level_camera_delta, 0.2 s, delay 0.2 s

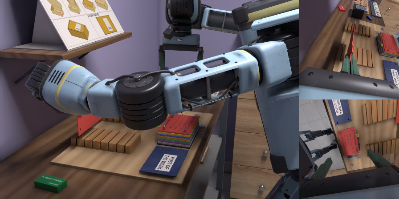R 100 267 1115, 0 100 0, -95 0 32, 110. L -217 359 1010, 24 64 73, 95 0 -32, 1. Base. Camera 1357, 0 31 95, 100 0 0

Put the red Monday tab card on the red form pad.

R500500500 L525494497494500485499 B500500500
